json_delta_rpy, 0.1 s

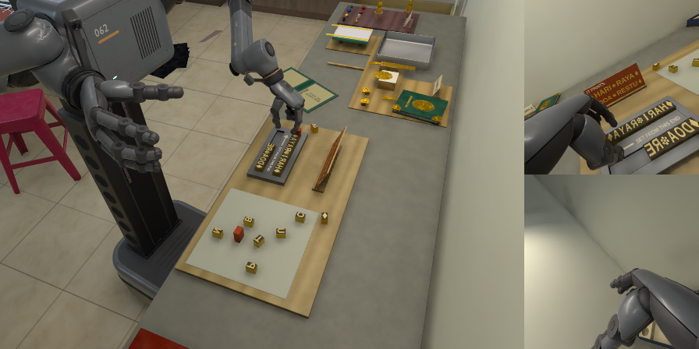R 515 -279 522, 89 43 -12, 44 -90 4, 96, tips 17 -13 122, 29 106 123, 6 107 125, -18 107 121. L 409 239 85, 0 -21 -98, -98 -18 4, 19, tips 16 -22 123, 26 -71 125, 6 -44 75, -13 -40 67. Camera 864 -556 849, -39 56 -73, 85 53 -5

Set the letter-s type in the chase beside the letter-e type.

{"left": {"position": {"x": 4.4, "y": 9.6, "z": 0.2}, "rotation": {"roll": 2.5, "pitch": -0.1, "yaw": -3.3}}}
